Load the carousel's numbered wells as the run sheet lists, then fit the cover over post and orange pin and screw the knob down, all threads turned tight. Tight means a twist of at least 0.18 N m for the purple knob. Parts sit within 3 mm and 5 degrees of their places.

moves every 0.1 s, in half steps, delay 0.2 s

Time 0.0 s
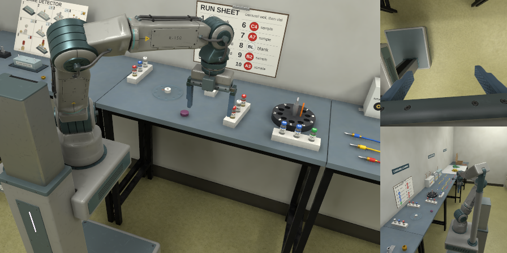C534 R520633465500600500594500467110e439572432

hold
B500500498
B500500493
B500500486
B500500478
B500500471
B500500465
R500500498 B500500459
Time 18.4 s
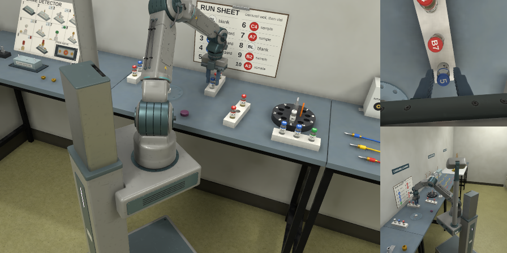C534 R535685607500600500589500455035e482584550

hold
hold
hold
hold
R500492498
R500460498
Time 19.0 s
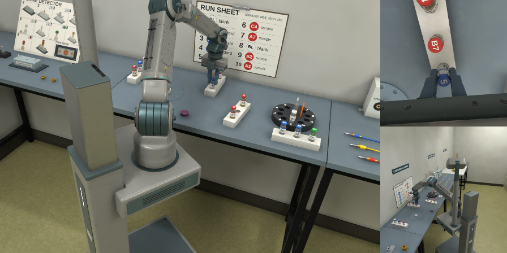C534 R535685607500600500589500455021e483584550

R502424498500498500500e491476476
R510396492498492500500e495468466
R522388480498484500500e506464458
R550404457500478500500e521466455
R574430438500476500500
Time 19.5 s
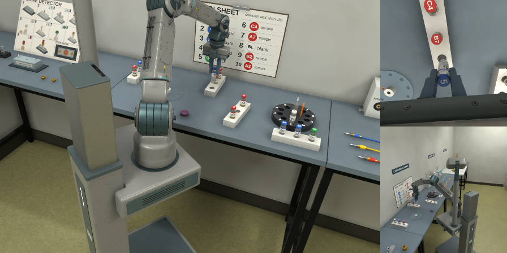C534 R537665605501600500592499460021e482577542

R591458427500476500500
R598478422500474500500
R598492418500474500500
R598498418500476500500
R598500418500476500500e549504488
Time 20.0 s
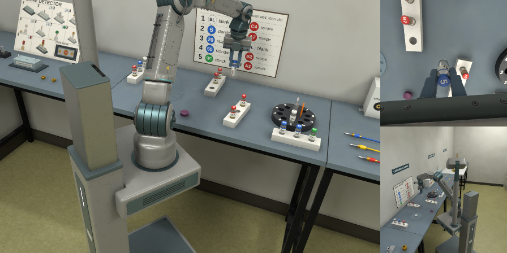C534 R562654584500600500599500485021e494572533

R600500418500474500500
R598500420500474498500
R598500418500476498500
R598500418498476500500
R598504422498474500500
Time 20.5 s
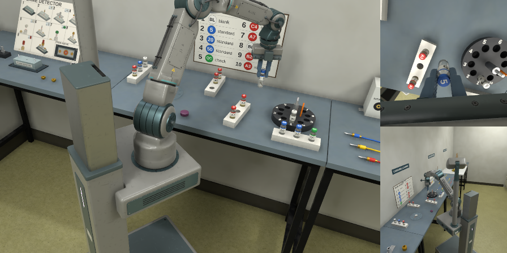C534 R586654564500600500600500505021e508573529

R588510430500478500500e559524490
R569512441500482500500
R540506465500490498500
R515502489500496498500
hold
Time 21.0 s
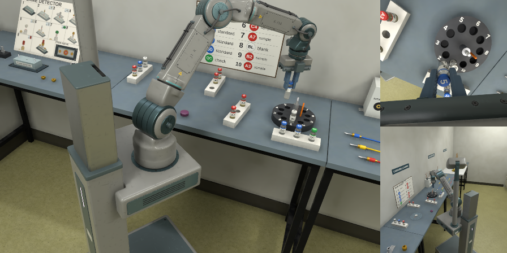C534 R606656548500600500597500523021e523579526

hold
hold
hold
R500540500
R500580498
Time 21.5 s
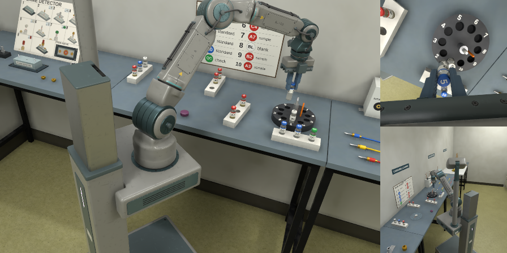C534 R606656548500600500597500523021e523579526

R500596498
R500586500
R500572500500500498500e512522519
R500556500
R500542502
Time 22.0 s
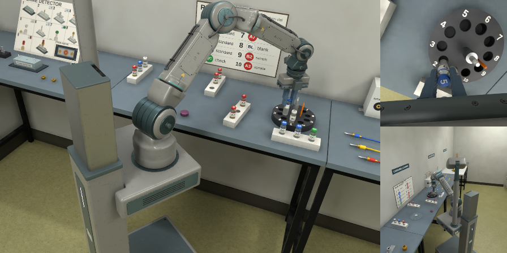C534 R606677548500600500597500523021e527584529

R500532500
R500518500
hold
hold
R500500500500500500513
